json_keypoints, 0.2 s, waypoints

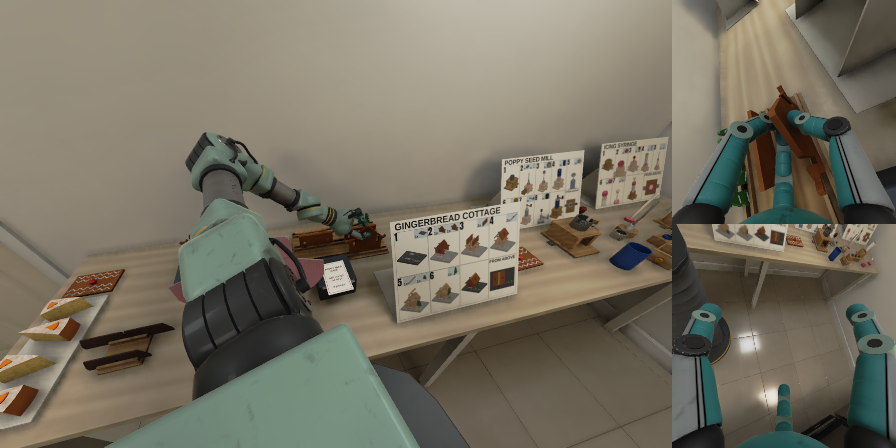R 235 -398 1253, 59 48 -65, 63 -78 0, 142, tips 0 -82 147, 71 41 147, -71 41 147. L 433 550 909, 79 -21 -58, -25 -97 0, 3, tips 0 13 146, 4 -5 145, -8 -5 144. Base. Head 62 40. Camera 62 76 1446, 36 68 -64, 88 -47 0
{"right": {"points": [164.7, -455.4, 1331.2, 184.0, -335.2, 1252.8, 286.4, -460.9, 1252.9], "thumb": [0.0, -81.8, 146.7], "index": [70.7, 40.8, 146.7], "middle": [-70.7, 40.8, 146.7]}, "left": {"points": [337.9, 575.4, 978.0, 429.9, 539.5, 908.8, 435.6, 561.4, 908.8], "thumb": [0.0, 12.6, 146.0], "index": [3.5, -5.2, 145.3], "middle": [-7.5, -5.0, 143.9]}, "base": [0.0, 0.0, 0.000], "head": [1.083, 0.700]}

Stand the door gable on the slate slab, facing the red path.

{"right": {"points": [164.5, -455.5, 1331.1, 183.9, -335.3, 1252.8, 286.3, -461.0, 1253.0]}, "left": {"points": [328.8, 571.6, 1024.8, 419.2, 537.0, 951.9, 425.1, 570.0, 951.3], "thumb": [0.0, -9.1, 132.8], "index": [-16.5, 13.8, 126.2], "middle": [11.5, 9.0, 128.9]}}
